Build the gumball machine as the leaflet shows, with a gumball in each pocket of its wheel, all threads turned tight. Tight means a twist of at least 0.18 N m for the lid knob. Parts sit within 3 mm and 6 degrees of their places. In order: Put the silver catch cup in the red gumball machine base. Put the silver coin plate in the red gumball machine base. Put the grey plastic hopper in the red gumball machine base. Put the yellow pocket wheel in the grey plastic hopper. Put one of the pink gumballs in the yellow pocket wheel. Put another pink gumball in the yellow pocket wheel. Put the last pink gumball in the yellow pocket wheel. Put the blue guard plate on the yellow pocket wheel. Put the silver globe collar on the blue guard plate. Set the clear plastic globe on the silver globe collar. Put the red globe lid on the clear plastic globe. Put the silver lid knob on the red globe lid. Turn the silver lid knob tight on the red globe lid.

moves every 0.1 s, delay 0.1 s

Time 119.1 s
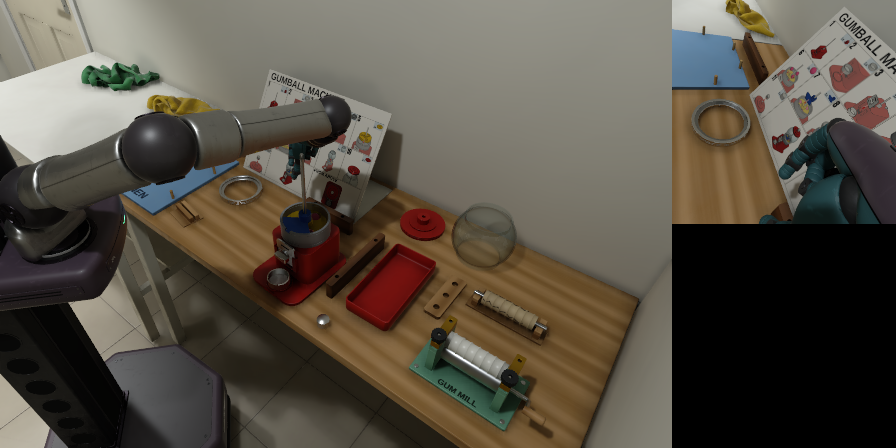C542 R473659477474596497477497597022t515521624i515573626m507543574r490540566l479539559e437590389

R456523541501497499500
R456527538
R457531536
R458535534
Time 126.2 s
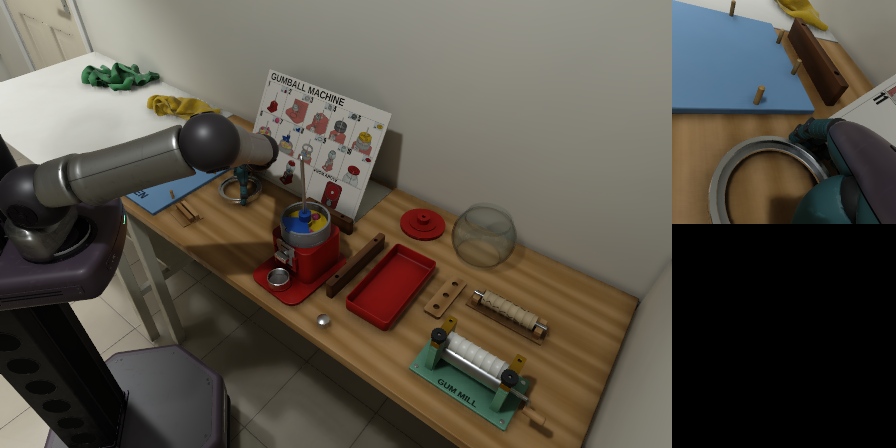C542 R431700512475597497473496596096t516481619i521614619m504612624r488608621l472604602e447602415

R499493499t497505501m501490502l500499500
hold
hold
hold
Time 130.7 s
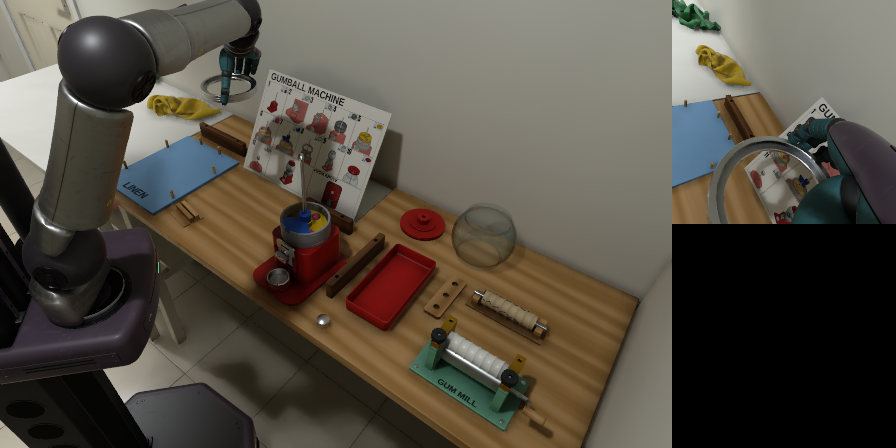C542 R443615488474597504500496600096t514480618i521613620m505611624r487606622l472604603e436554377

Rt499505502m500492502 B534441501
B533443501
B531445500
B529449500
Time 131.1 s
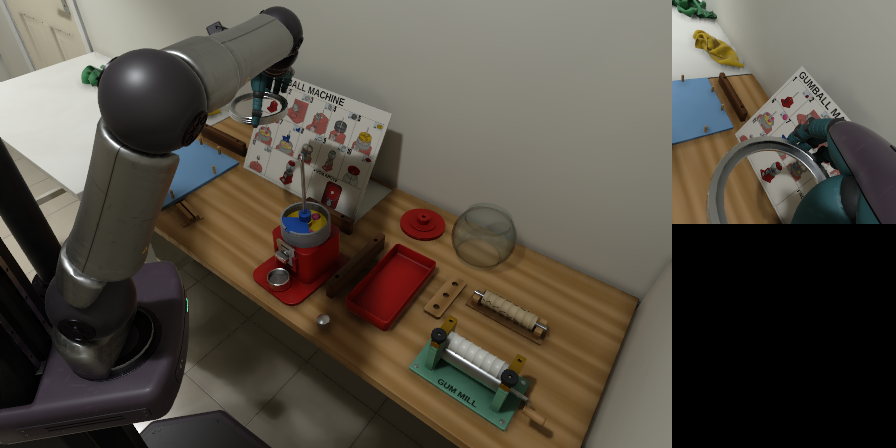C542 R464615463474597504500496600096t515480619i521613620m505611624r487606622l472604603e459554349

B526454501
B523460501
B519467500
Rt500505501 B515474500
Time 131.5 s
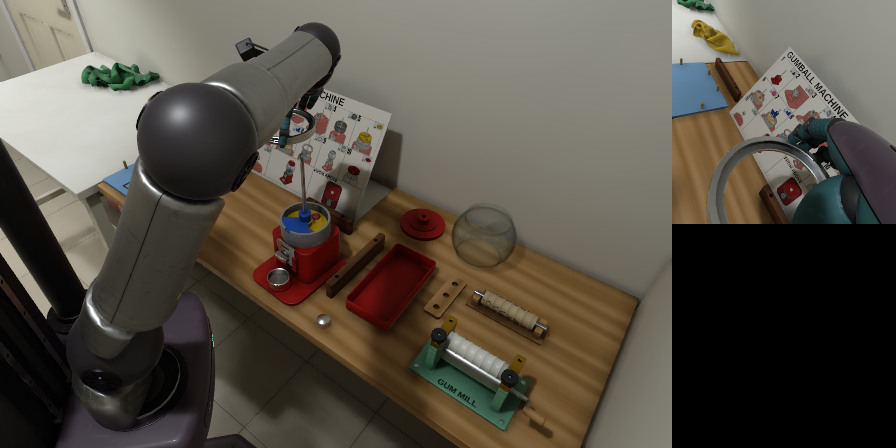C542 R476615449474597504499496600096t515480619i521613620m505611624r487606622l472604603e470554336

B511481500
B506489500
hold
R498500500500500499500
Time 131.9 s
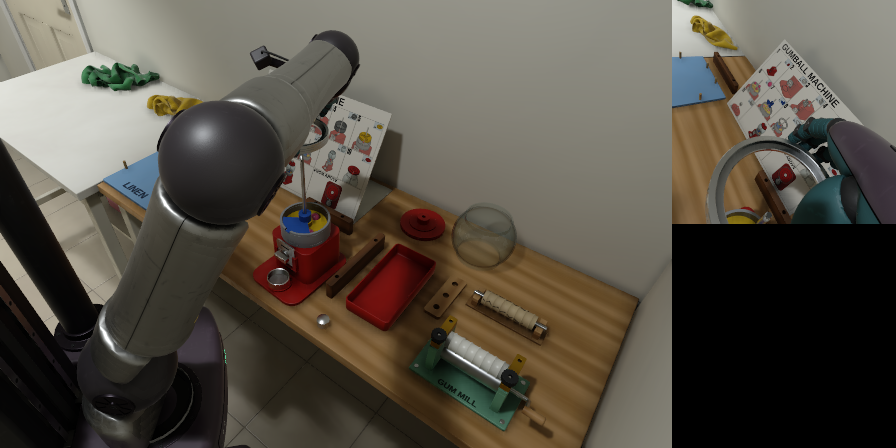C542 R482615442474597504500496600096t516480618i521613620m505611625r487606622l472604603e477554328

hold
hold
hold
hold
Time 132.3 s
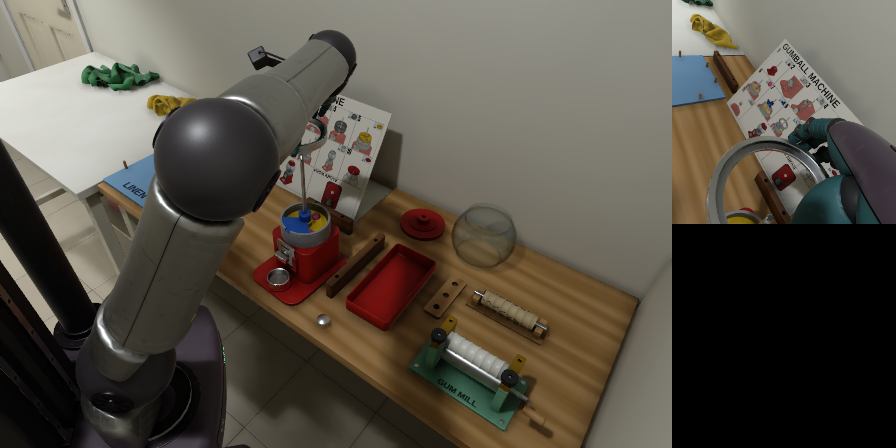C542 R481615443475597504499496600096t516480618i521613619m505611625r487606622l472604603e476554328

hold
hold
R501506498501498500500
R503512496502496501500
R505516496503495501500
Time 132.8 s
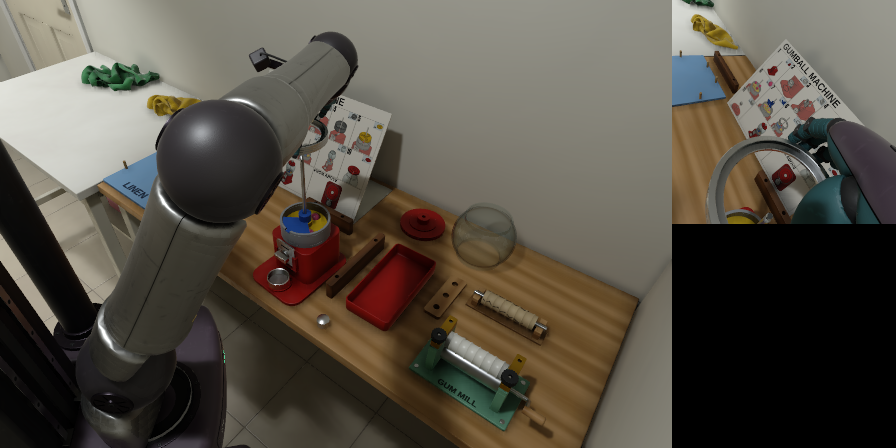C542 R482616443475597504498496600096t516480618i521613620m505611625r487606622l472604603e477554328

R504514496503496501500
R501509497
hold
R499500499
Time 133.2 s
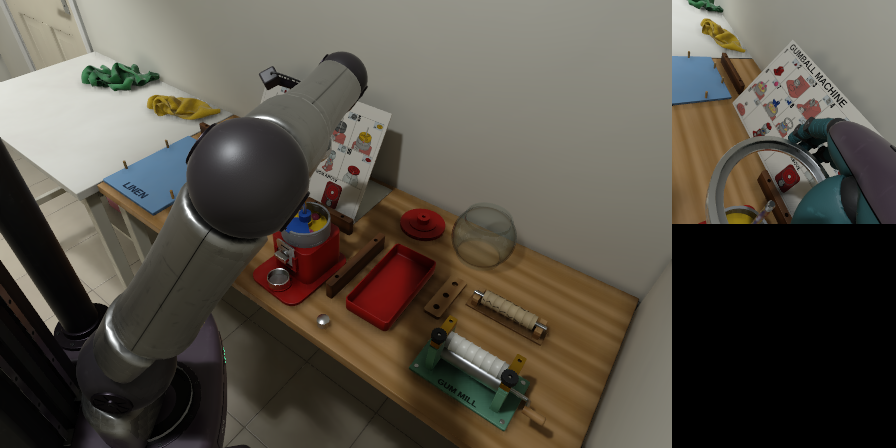C542 R483621442474596505494493600096t516480618i521613620m505611625r487606622l472604603e482557327

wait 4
R499498499
hold
hold
hold
R500511499501500500500
R501523499502500501500
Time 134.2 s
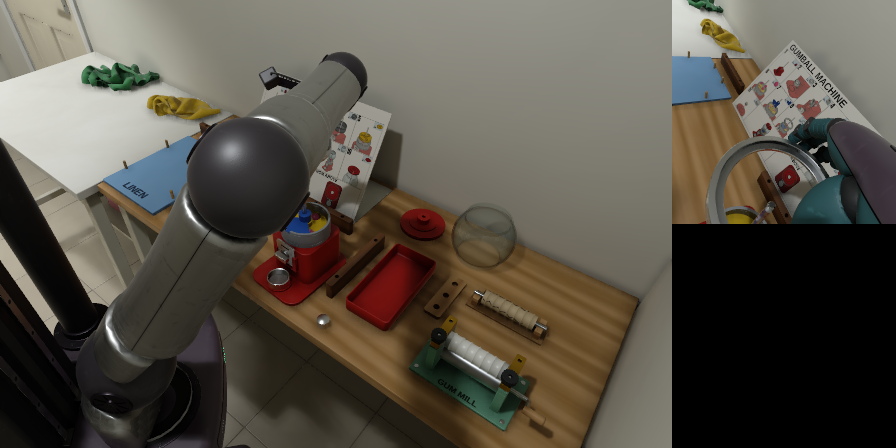C542 R483621442474596505494493600096t516480618i521613620m505611625r487606622l472604603e482557327

R501537499
R500544498
R499549498
R498550498t498505502m500493501
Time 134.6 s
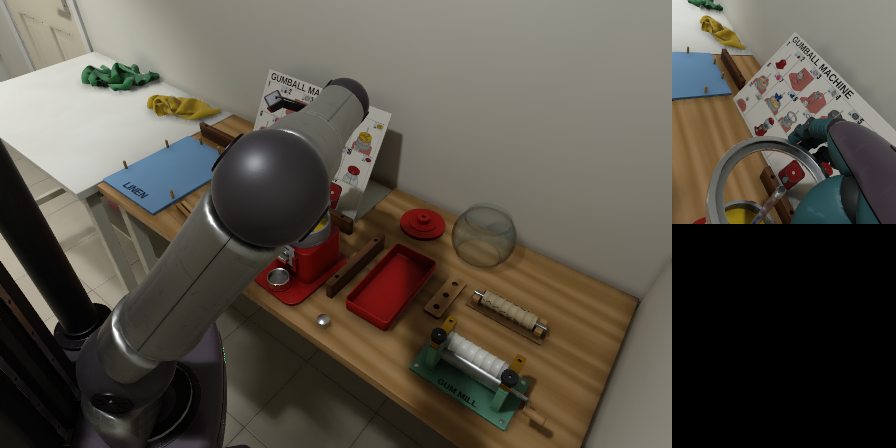C542 R484634442472596507494491599096t516480618i521613619m505611625r487606622l472604603e489562328

R499550499
R499549499
R499546499
R499540498
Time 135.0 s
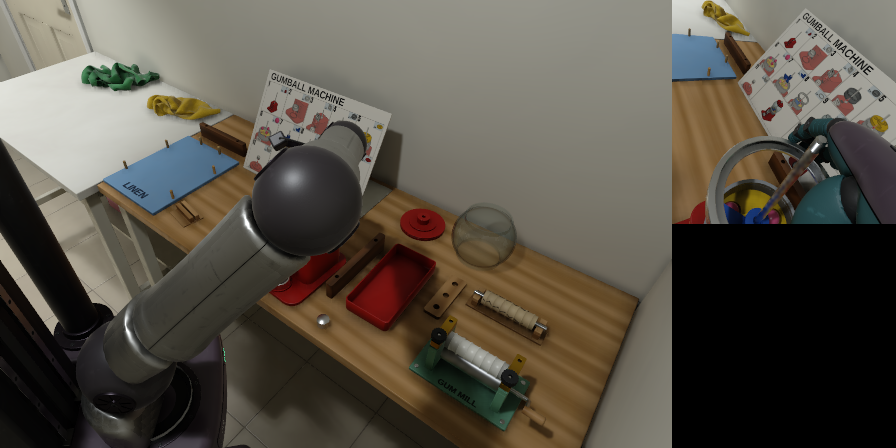C542 R483652442472596507494491599096t515480619i521613619m505611624r487606622l472604603e496569332

R499532498
R499523498
R499513499
hold
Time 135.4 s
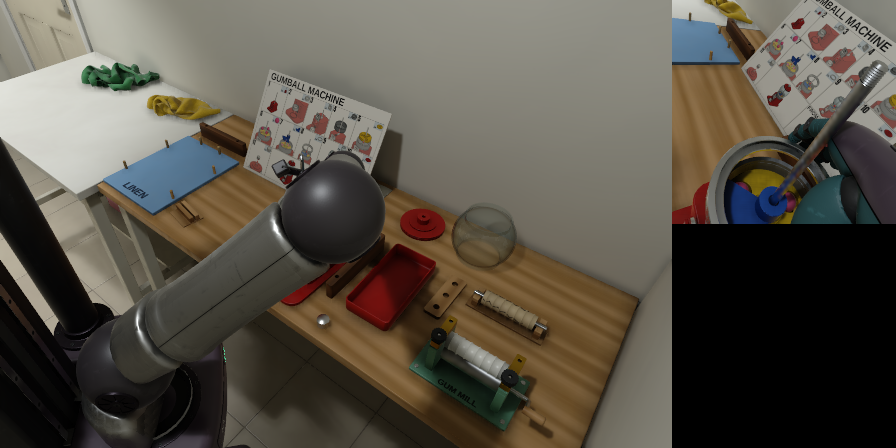C542 R483663442472596507494491599096t515480619i521613619m505611624r487606622l472604603e500573335

hold
hold
R499499499499499498500
R499501499499499497500
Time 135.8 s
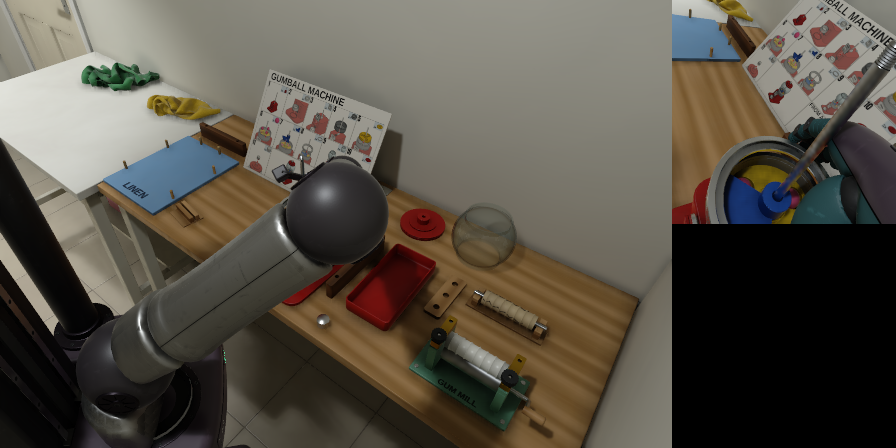C542 R483664442473596507494491599096t515480619i521613619m505611624r487606622l472604603e500573335

R499503500499499497500
R499505499
R499506499
R499505499
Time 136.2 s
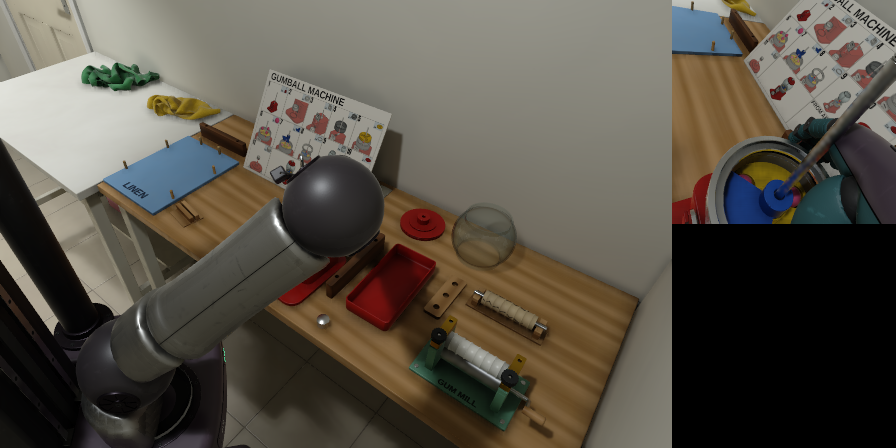C542 R483666442475597505493493599096t515480619i521613619m505611624r487606622l472604603e500573337

R499503499500500500500
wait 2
Rt498503501i500498501m500497501r500499500
Rt500499500i500499500m500499500r500499500
Rt500498499i500502499m500502499r500502499l500502499
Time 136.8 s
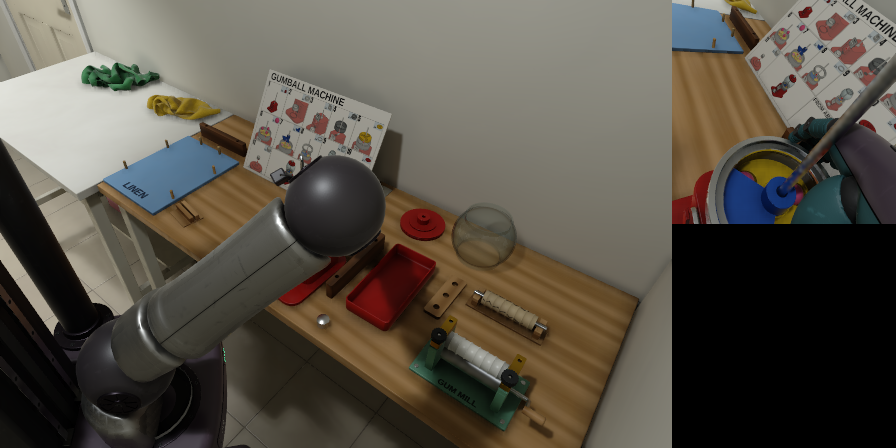C542 R483667442475597505493493599096t516478618i521614619m505612624r487607622l472604602e500573337

Rt500496497i500504497m500504497r500504498l500504497
Rt504493495i500510493m500510492r500517490l500512490
Rt498493495m500510492r501513491
Rt498497497i500503498m500506494r501510493
Rt498500499m500502498l499506495
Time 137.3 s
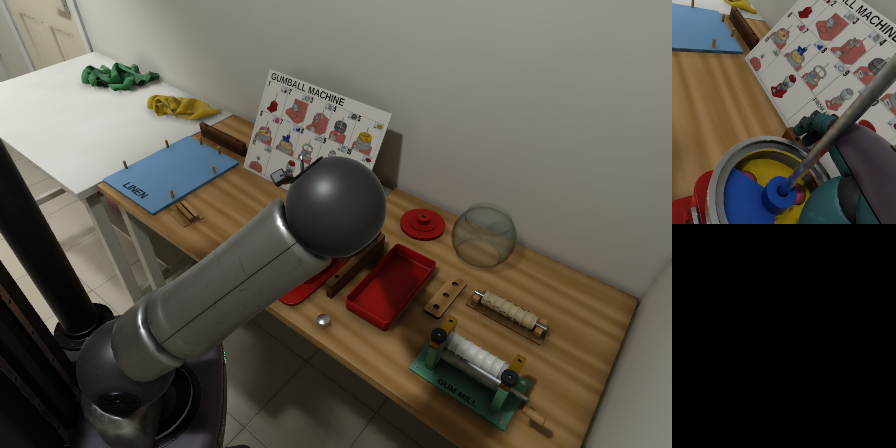C542 R483667442475597505493493599096t516471614i521622613m504622616r487620613l473612596e500573337

R499495499l499505495
R499487499m500499500
R502480499
R506476499
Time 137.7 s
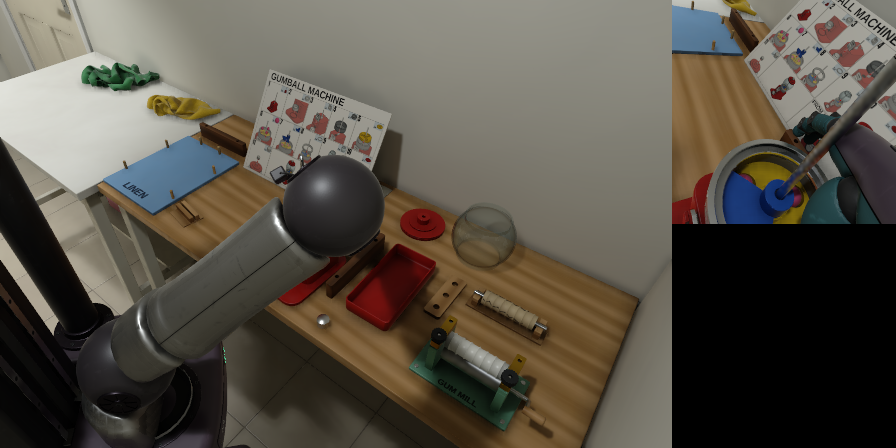C542 R483665442475597505493493599096t515474614i521621614m504622615r488622612l472615594e500573337

R509477499t500499499
R510479500
R508485500
Rt502499500
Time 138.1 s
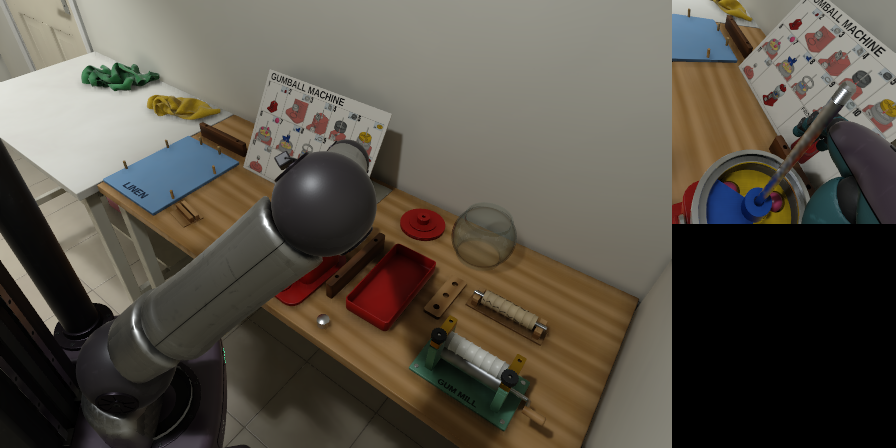C542 R487657443475597505493493599096t513473614i521620614m504621615r488622612l472615594e497570334

R501496499
hold
hold
hold
Ri500500501
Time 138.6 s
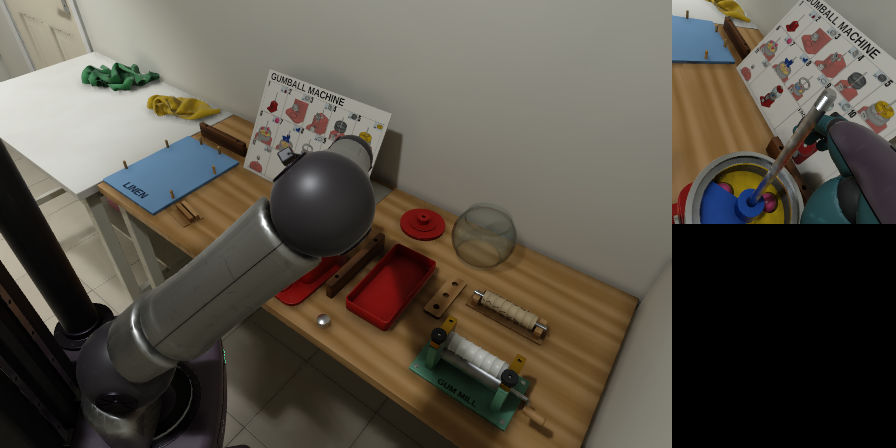C542 R487656443475597505493493599096t515472614i521620614m504621615r488622612l472615594e497570334

Rt500503503i501496504m500498502r500491503l499501499
Rt501508505i502491507m501493505r500457504l501481510
Rt501512507i502487508m501488508r501426480l504445508
Rt501512507i501488507m502488508r502432455l507427481
Ri501493503r502464454l506446455
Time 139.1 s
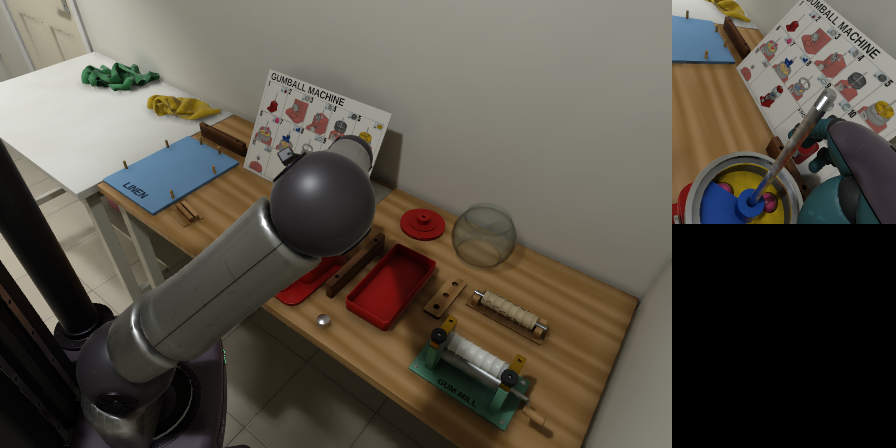C542 R487656443475597505493493599096t516479619i523613621m505615620r488578615l473593605e497570334

Rm501496502r501490475l503477462
Rt499502501r501499494l501498480
Rr500500498l501500497
Rt499500500r500501497l501500498
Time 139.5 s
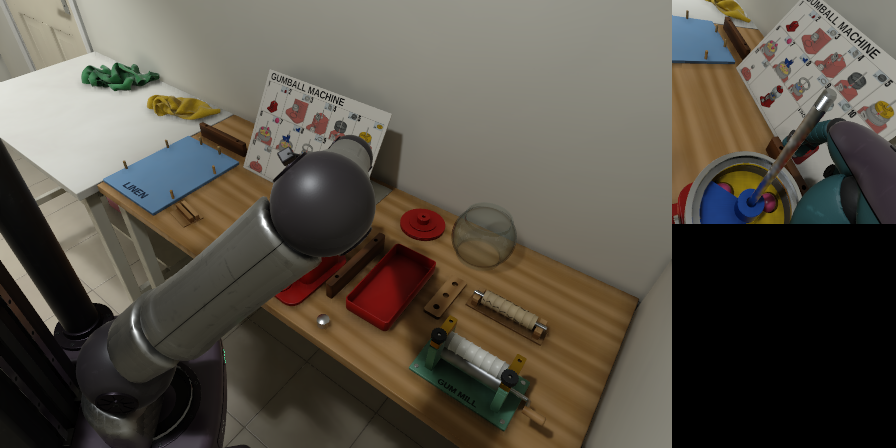C542 R487656443475597505493493599096t515487623i524606624m507607625r490540570l479539562e497570334

R505499498t500511501i500483501m500488500r500500496l500500498
R517497498500501499500t500513501m500487500
R532496497500504498500t500512501i500485501m500488500
R545497496499508497500t500512500i500486500m500488500
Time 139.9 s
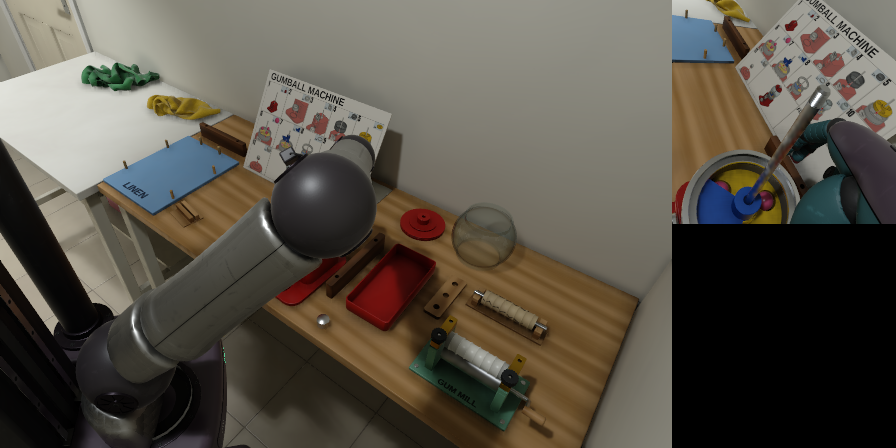C542 R489656443476597505493493599083t515497624i524592625m507597625r490541567l479539560e497570333

R554500495499511496500t500513500i500486500m500488500
R558503495498513495500t500512500i500488500m500488500
R560505495498513495500t500511500i500489500m500488500
R560506496498513495500t500510500i500496500m500488500
